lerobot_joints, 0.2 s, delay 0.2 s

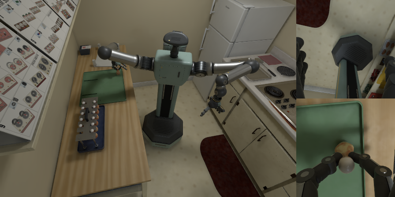R joints 134 49 62 129 55 12 -31, -122 -568 86, -22 -4 -98, -34 94 4, 8, tips 0 -14 145, 23 90 138, 0 12 146, -23 90 139. L joints 155 67 -140 138 -83 23 -90, 354 340 132, 0 0 -100, 48 -88 -1, 126, tips 0 76 145, 23 -74 147, 0 -74 147, -23 -74 147. Torso joints 673. Base. Camera 1176 -41 1106, -67 -10 -74, -16 99 1
{"right_j1.pos": 133.9, "right_j2.pos": 48.7, "right_j3.pos": 61.7, "right_j4.pos": 128.8, "right_j5.pos": 54.5, "right_j6.pos": 12.4, "right_j7.pos": -30.9, "right_grip.pos": 6, "right_thumb_x.pos": 0.0, "right_thumb_y.pos": -13.9, "right_thumb_z.pos": 144.5, "right_index_x.pos": 23.0, "right_index_y.pos": 90.3, "right_index_z.pos": 138.3, "right_middle_x.pos": 0.0, "right_middle_y.pos": 11.8, "right_middle_z.pos": 146.1, "right_ring_x.pos": -23.0, "right_ring_y.pos": 90.5, "right_ring_z.pos": 138.7, "left_j1.pos": 155.1, "left_j2.pos": 67.3, "left_j3.pos": -140.2, "left_j4.pos": 137.6, "left_j5.pos": -83.1, "left_j6.pos": 23.1, "left_j7.pos": -89.9, "left_grip.pos": 100, "left_thumb_x.pos": 0.0, "left_thumb_y.pos": 75.7, "left_thumb_z.pos": 144.9, "left_index_x.pos": 23.0, "left_index_y.pos": -74.1, "left_index_z.pos": 146.5, "left_middle_x.pos": 0.0, "left_middle_y.pos": -74.1, "left_middle_z.pos": 146.5, "left_ring_x.pos": -23.0, "left_ring_y.pos": -74.1, "left_ring_z.pos": 146.5, "t1.pos": 673.0, "forward.pos": 0.0, "left.pos": 0.0, "turn_left.pos": 0.0}

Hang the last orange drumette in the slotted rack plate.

{"right_j1.pos": 133.9, "right_j2.pos": 48.7, "right_j3.pos": 62.0, "right_j4.pos": 128.7, "right_j5.pos": 54.4, "right_j6.pos": 12.3, "right_j7.pos": -30.8, "right_grip.pos": 5, "right_thumb_x.pos": 0.0, "right_thumb_y.pos": -14.7, "right_thumb_z.pos": 144.4, "right_index_x.pos": 23.0, "right_index_y.pos": 90.2, "right_index_z.pos": 138.4, "right_middle_x.pos": 0.0, "right_middle_y.pos": 10.7, "right_middle_z.pos": 146.0, "right_ring_x.pos": -23.0, "right_ring_y.pos": 89.7, "right_ring_z.pos": 138.8, "left_j1.pos": 155.1, "left_j2.pos": 67.2, "left_j3.pos": -140.2, "left_j4.pos": 137.6, "left_j5.pos": -83.0, "left_j6.pos": 23.1, "left_j7.pos": -89.9, "left_grip.pos": 100, "left_thumb_x.pos": 0.0, "left_thumb_y.pos": 75.8, "left_thumb_z.pos": 144.9, "left_index_x.pos": 23.0, "left_index_y.pos": -74.1, "left_index_z.pos": 146.5, "left_middle_x.pos": 0.0, "left_middle_y.pos": -74.1, "left_middle_z.pos": 146.5, "left_ring_x.pos": -23.0, "left_ring_y.pos": -74.1, "left_ring_z.pos": 146.5, "t1.pos": 673.0, "forward.pos": 0.2, "left.pos": 0.1, "turn_left.pos": 0.0}
